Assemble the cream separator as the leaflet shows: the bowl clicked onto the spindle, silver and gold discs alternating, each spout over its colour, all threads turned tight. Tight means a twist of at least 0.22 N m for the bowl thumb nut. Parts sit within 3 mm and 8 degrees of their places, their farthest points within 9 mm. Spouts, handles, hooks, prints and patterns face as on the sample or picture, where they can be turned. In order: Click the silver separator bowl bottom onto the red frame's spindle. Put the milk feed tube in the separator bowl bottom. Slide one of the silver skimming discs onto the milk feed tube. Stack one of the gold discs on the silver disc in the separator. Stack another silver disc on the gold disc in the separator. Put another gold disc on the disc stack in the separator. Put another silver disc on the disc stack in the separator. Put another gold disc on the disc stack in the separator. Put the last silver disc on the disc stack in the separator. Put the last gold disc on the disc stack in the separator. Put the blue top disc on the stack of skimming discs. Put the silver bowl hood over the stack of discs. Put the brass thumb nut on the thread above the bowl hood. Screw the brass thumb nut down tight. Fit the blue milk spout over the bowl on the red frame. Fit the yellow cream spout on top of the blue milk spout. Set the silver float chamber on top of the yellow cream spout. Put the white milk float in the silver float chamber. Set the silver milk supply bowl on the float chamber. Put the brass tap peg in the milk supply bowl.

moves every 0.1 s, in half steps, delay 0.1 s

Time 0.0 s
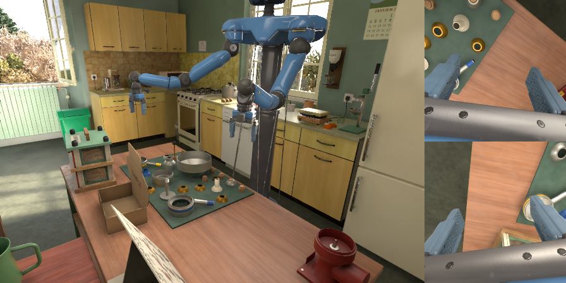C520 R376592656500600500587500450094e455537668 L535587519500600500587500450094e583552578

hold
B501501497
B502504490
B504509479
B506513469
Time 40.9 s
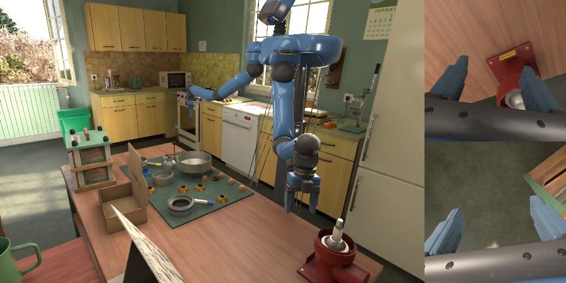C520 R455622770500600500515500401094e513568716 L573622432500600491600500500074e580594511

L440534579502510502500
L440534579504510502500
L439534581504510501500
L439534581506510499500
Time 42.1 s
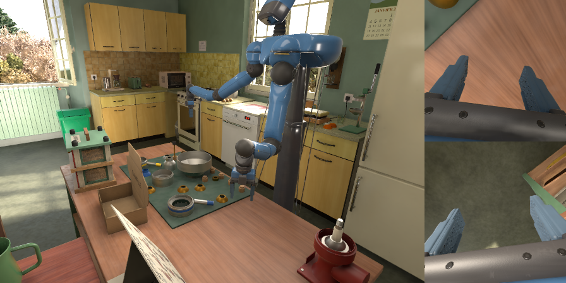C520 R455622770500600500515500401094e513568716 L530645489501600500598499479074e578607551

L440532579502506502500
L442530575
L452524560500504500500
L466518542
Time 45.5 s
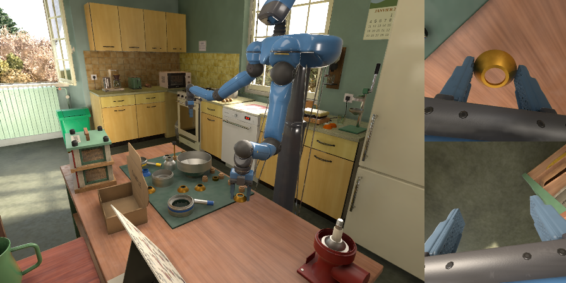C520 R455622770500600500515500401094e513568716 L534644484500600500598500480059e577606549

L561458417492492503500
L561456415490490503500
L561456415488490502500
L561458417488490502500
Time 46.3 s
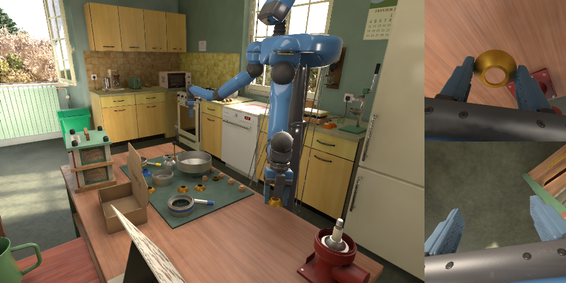C520 R455622770500600500515500401094e513568716 L561625447497599487600502495059e577601527

L562458421496492499500
L562456421498492498500
L563456419500492498500
L560458421504492499500
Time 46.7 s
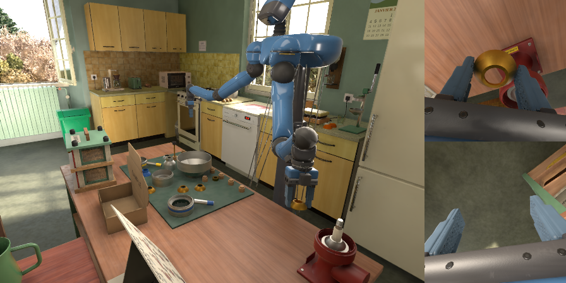C520 R455622770500600500515500401094e513568716 L576615429499599485600501501059e581594511

L560460423508494499500
L557470429516496498500
L554482436522496499500
L547490446516496500500
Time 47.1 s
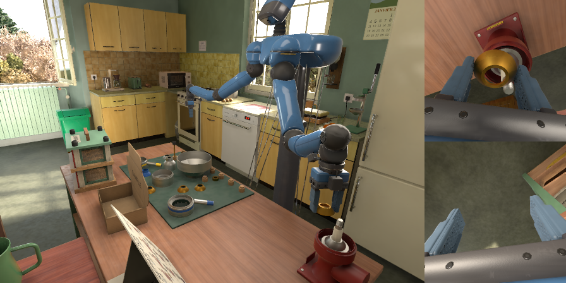C520 R455622770500600500515500401094e513568716 L590608411500600498600500506059e587574488

L536498454
L520502472500498500500
L507500491
hold
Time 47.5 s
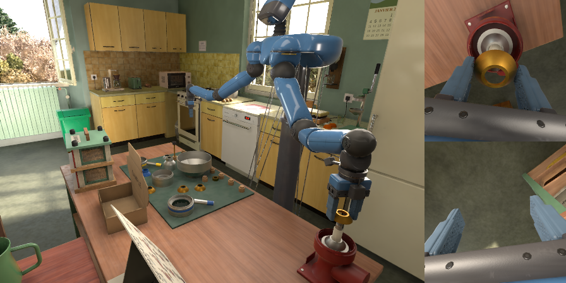C520 R455622770500600500515500401094e513568716 L596608404500600501600500507059e590565482

hold
L498514502
L498530502
L498546502
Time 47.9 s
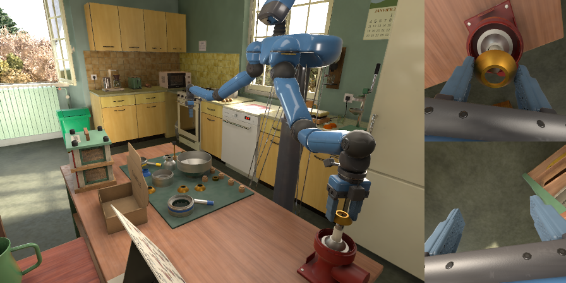C520 R455622770500600500515500401094e513568716 L596611404500600500600500507059e590566483

L500560500
L500568500
L500564500
L500552500
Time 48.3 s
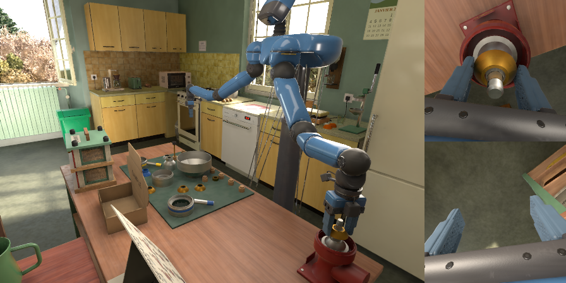C520 R455622770500600500515500401094e513568716 L595623404500600501600500507059e590568484

L500536500498500500510
L500518500
hold
hold
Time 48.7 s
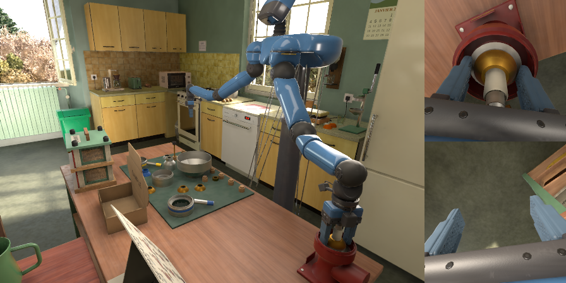C520 R455622770500600500515500401094e513568716 L595630404500600500600500507069e590568484

hold
hold
L498474504
L493448509
L479430520
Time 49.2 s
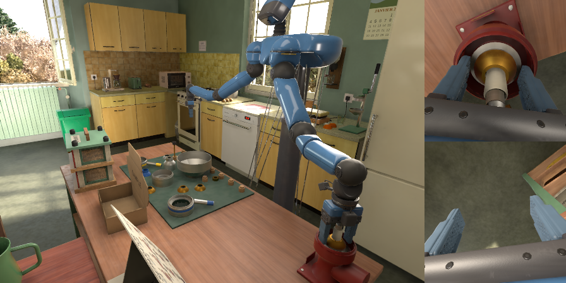C520 R455622770500600500515500401094e513568716 L595628405500600500600500507069e590569485

L465428534
L449448550496500499500
L438476561492500499500
L429494566484500502500
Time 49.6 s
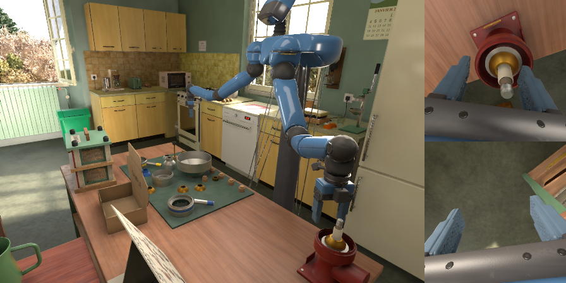C520 R455622770500600500515500401094e513568716 L586613413500600497600500507069e584580493

L425500569477500503500
L422502573479500503500
L422500573483498506500
L422502573487498508500
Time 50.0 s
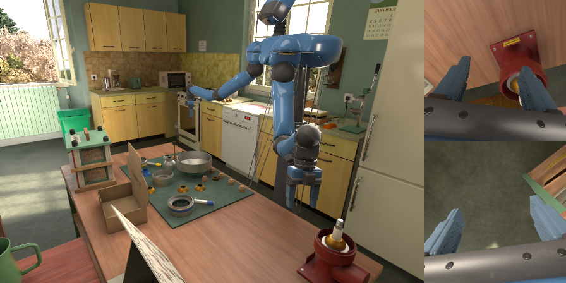C520 R455622770500600500515500401094e513568716 L571613427499599483600503507069e579591508

L420502573489500509500
L420502575491502507500
L420502575495502507500
L420502575497500510500
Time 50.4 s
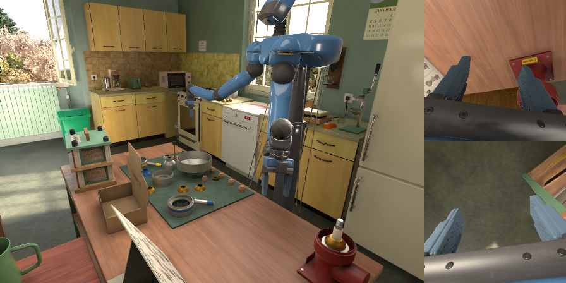C520 R455622770500600500515500401094e513568716 L552613445493596473599509507069e574601527

L420502576499500510500
L422502577501500510500
L422502577503500510500
L422502577503502510500
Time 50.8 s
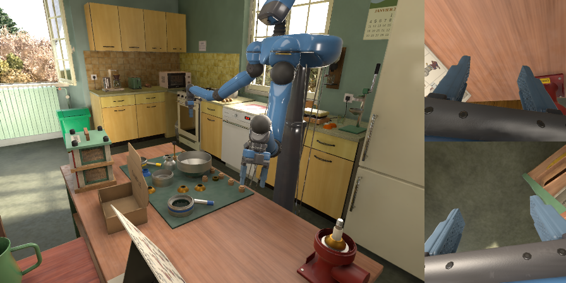C520 R455622770500600500515500401094e513568716 L534613462486595472598516507069e572604537

L422500577505502511500
L422500577507500509500
L420502576507500509500
L422502577507502509500
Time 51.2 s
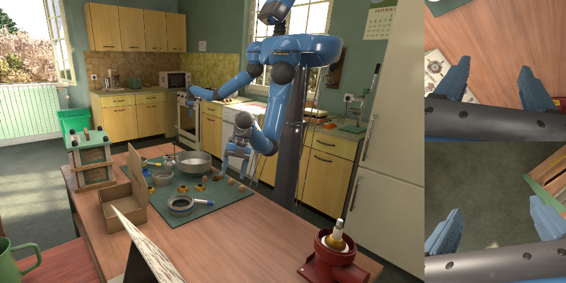C520 R455622770500600500515500401094e513568716 L517613480480595475597523507069e570605544

L422502577509502507500
L421502579509502507500
L421502579509502505500
L422500577512500503500
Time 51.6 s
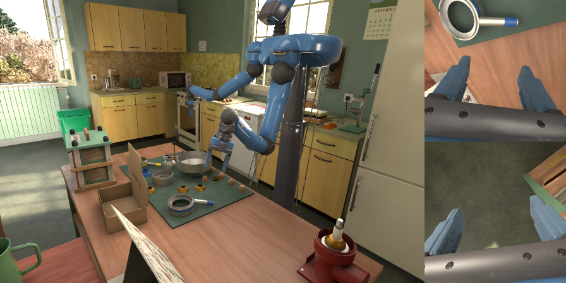C520 R455622770500600500515500401094e513568716 L499613497474595481596528508069e566605546

L422500577512500503500
L423502579510500501500
L423500579510502499500
L424500577510502499500
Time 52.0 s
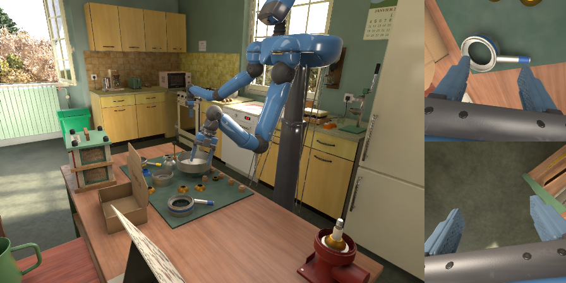C520 R455622770500600500515500401094e513568716 L482614515474596488596528510069e557602548

L424502577510500497500
L425502579509500495500
L426500577509500493500
L428500577507500489500
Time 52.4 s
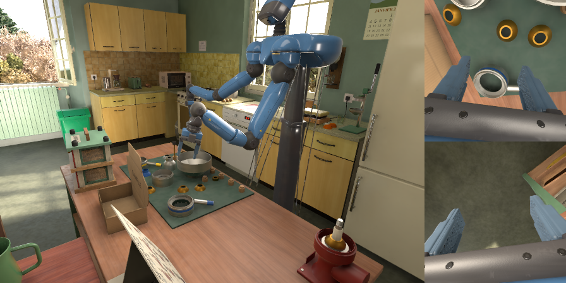C520 R455622770500600500515500401094e513568716 L465614532477597494597524511069e544597550

L428500577506500487500
L430500578506500483500
L430500576505500478500
L430500576503500480500
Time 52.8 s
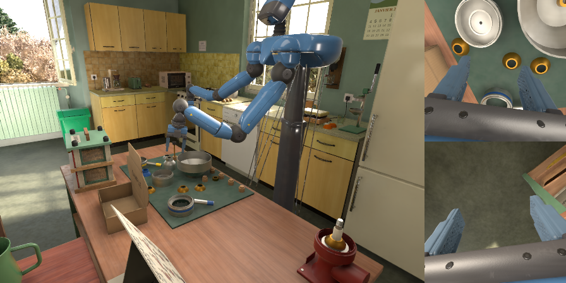C520 R455622770500600500515500401094e513568716 L449615550490599499599510513069e526586556

L428500576502500484500
L428498574501500490500
L428498572
L440498557
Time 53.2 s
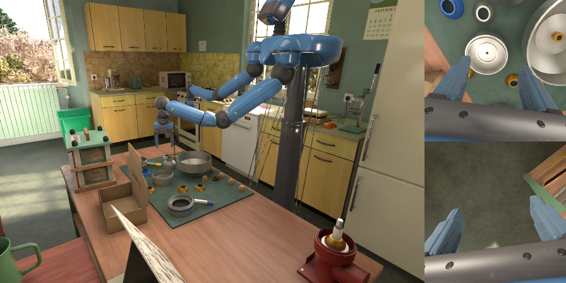C520 R455622770500600500515500401094e513568716 L433615566501600499599499513069e509568563

L459498539
L477500519
hold
hold
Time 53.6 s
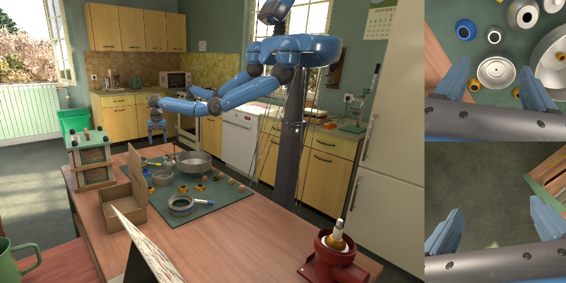C520 R455623771500600500515500401094e513568716 L425615574501600499599499513069e504559566

hold
hold
hold
R500502500 L500502500
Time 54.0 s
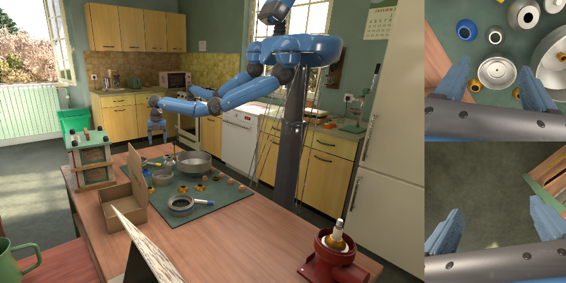C520 R455622770500600500515500401094e513568716 L425615574500600500599500513069e505560566

R500512500e500512500 L500510500e500514500
R500524500e500528500 L500522500e500528500
R500536500e500540500 L500536500e500540500
R500544500e500544500 L500544500e502544500
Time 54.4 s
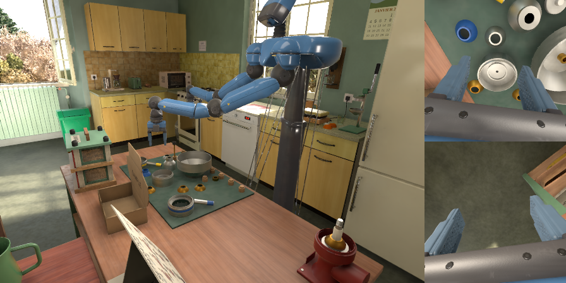C520 R455626770500600500515500401094e513571716 L425618574500600500599500513069e505563566

R500552500e500544500 L500554500e502544500
R502550500e500542500 L500550500e500544500
R502542500e500542500 L500542500e500542500
R500542500e500542500 L502542500e500542500
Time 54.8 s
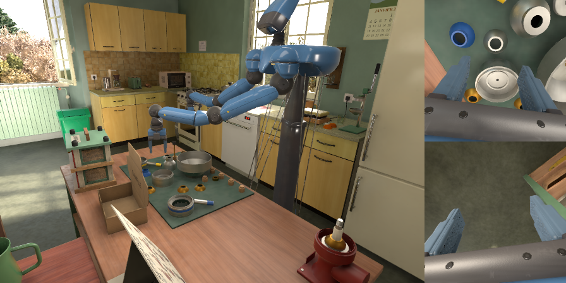C520 R455637770500600500515500401094e513580716 L425629574500600500599500513069e505572566

R500542500e500542500 L502542500e502544500
R500538500e500542500 L500540500e500544500
R500540500e500544500 L500540500e500542500
R500542498e500544500 L500542500e500544500
